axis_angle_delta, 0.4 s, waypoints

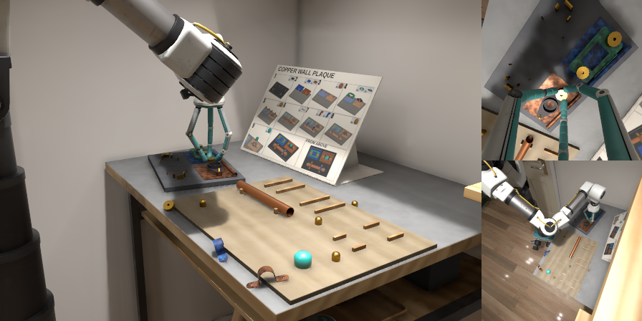R 549 -36 43, -1 0 -100, 96 -29 -1, 18, tips 0 -15 198, 14 2 198, -11 12 198. Base. Camera -274 -927 406, 69 66 -29, 69 -73 -1

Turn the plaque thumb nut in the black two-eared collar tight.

position: 0.0 -0.1 1.4; rotation: 0.11 0.01 -0.99 0.4; gripper: 2.4; thumb: 0.0 -0.3 0.0; index: 0.1 0.2 0.0; middle: -0.3 0.1 0.0
base: 0.0 0.0 0.0
